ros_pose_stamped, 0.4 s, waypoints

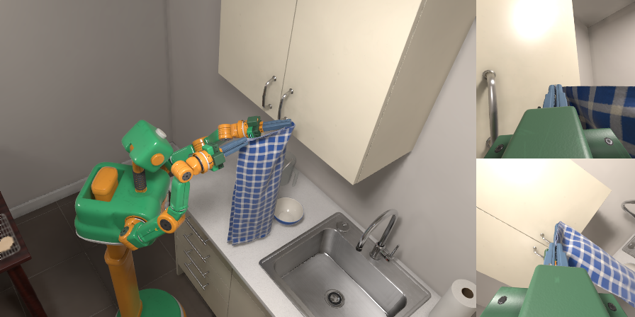R 422 -2 666, 71 70 5, 34 -28 -90, 3. L 558 120 672, 93 -1 37, -1 -100 0, 2. Camera 493 -1044 1597, -6 72 -69, 99 14 7
right_pose: {position: {x: 0.4216, y: -0.0021, z: 0.6664}, orientation: {x: -0.678, y: 0.120, z: -0.423, w: 0.589}}
right_gripper: {position: 0.0025}
left_pose: {position: {x: 0.5580, y: 0.1205, z: 0.6715}, orientation: {x: 0.562, y: -0.003, z: 0.827, w: 0.004}}
left_gripper: {position: 0.0024}

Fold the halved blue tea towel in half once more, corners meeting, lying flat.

right_pose: {position: {x: 0.4200, y: -0.0006, z: 0.6668}, orientation: {x: -0.695, y: -0.002, z: -0.520, w: 0.497}}
right_gripper: {position: 0.0000}
left_pose: {position: {x: 0.5586, y: 0.1222, z: 0.6747}, orientation: {x: 0.555, y: -0.003, z: 0.832, w: 0.005}}
left_gripper: {position: 0.0000}
